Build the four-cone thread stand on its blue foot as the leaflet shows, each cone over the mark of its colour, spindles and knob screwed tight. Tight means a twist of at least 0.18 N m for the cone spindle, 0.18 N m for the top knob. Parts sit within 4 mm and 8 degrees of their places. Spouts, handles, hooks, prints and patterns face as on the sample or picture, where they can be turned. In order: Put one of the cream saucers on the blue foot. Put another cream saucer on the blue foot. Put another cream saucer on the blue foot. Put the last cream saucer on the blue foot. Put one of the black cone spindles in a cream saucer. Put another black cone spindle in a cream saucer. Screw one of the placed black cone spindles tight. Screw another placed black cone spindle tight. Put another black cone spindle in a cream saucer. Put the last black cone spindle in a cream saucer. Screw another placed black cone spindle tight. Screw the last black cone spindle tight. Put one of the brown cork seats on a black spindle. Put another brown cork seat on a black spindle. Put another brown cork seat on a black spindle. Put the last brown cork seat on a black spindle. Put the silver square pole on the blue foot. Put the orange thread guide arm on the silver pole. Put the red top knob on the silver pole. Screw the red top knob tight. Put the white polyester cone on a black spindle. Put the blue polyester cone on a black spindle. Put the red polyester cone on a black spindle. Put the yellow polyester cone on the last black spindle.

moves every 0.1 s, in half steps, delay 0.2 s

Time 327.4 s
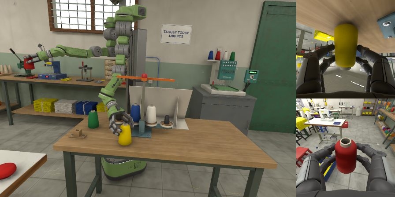C514 R269514565407534484482500598043t519471646i518531646m482535646r482467646e379489633 L478590438554559440575500567052t519534647i518465647m482467647r482534647e451525547

Li500499500m500506500r500499500
Lt500495499i500506499m500506499r500494499
Lt500488498i500517497m500515496r500484496
Lt500482496i500526493m500524492r500474492
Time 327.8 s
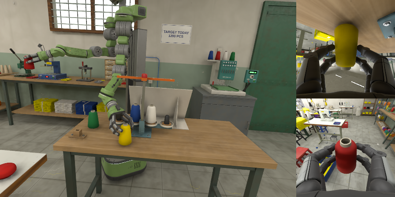C514 R269514565407534484482500598043t519471646i518531646m482535646r482467646e379489633 L478590438554559440575500567054t519536647i518465647m482470647r482532647e451525547

L501496502t500482495i500526492m500526490r500473491
Rm501475494r501525492 L501488502m500526491
Rm501475494r501525492 L501476502498498500500r500475492
Ri501474491m501475494r501525492 L497454503498492500500
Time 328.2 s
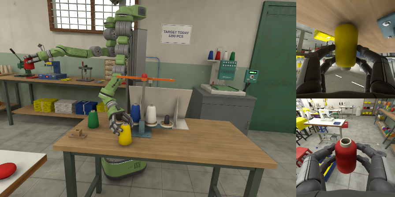C514 R269514565407534484483500598043t519471646i518531646m482535646r482467646e379489633 L478590438554559440575500567048t519533646i518468646m482472646r482529646e451525547

L492434506498486500500
L481410512500484500500
L473394516500486500500
L476388514500488500500
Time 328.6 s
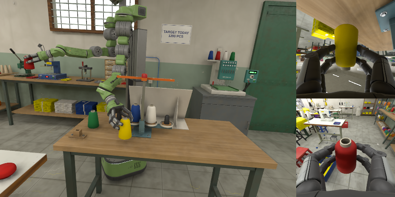C514 R269514565407534484483500598043t519471646i518531646m482535646r482467646e379489633 L477578439558559444569500572048t519533646i518469646m482472646r482529646e450525549

L486392507500490500500
L504402491
L527412476500496498500
L554414466500496498500
